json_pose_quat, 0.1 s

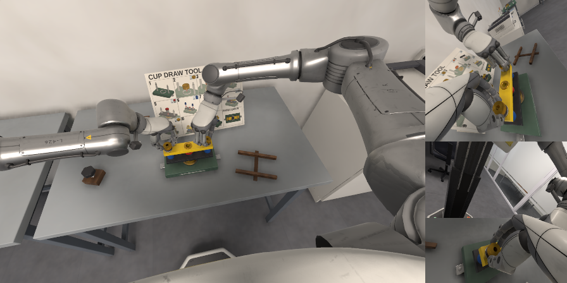R 553 -77 998, 0 -2 -100, -69 72 -1, 24, tips 15 31 134, 26 70 136, 7 71 135, -11 45 61. L 555 76 999, 0 2 -100, -48 88 1, 23, tips 15 -30 134, 26 -71 136, 6 -68 135, -11 -45 63. Base. Camera 131 -14 1555, 58 -12 -80, -20 -98 0
{"right": {"position": [0.553, -0.077, 0.998], "rotation": [0.004, 0.371, -0.928, 0.007], "gripper": 0.024, "thumb": [0.015, 0.031, 0.134], "index": [0.026, 0.070, 0.136], "middle": [0.007, 0.071, 0.135], "ring": [-0.011, 0.045, 0.061]}, "left": {"position": [0.555, 0.076, 0.999], "rotation": [0.003, -0.249, 0.969, 0.008], "gripper": 0.023, "thumb": [0.015, -0.030, 0.134], "index": [0.026, -0.071, 0.136], "middle": [0.006, -0.068, 0.135], "ring": [-0.011, -0.045, 0.063]}, "base": [0.000, 0.000, 0.000]}

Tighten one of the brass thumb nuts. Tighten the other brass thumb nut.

{"right": {"rotation": [0.001, 0.195, -0.981, 0.000], "gripper": 0.009, "thumb": [0.016, 0.046, 0.129], "index": [0.025, 0.062, 0.133], "middle": [0.007, 0.062, 0.132], "ring": [-0.011, 0.046, 0.060]}, "left": {"position": [0.554, 0.076, 0.999], "rotation": [-0.002, -0.067, 0.998, 0.004], "gripper": 0.008, "thumb": [0.016, -0.045, 0.130], "index": [0.024, -0.059, 0.133], "middle": [0.006, -0.060, 0.132], "ring": [-0.011, -0.045, 0.061]}}
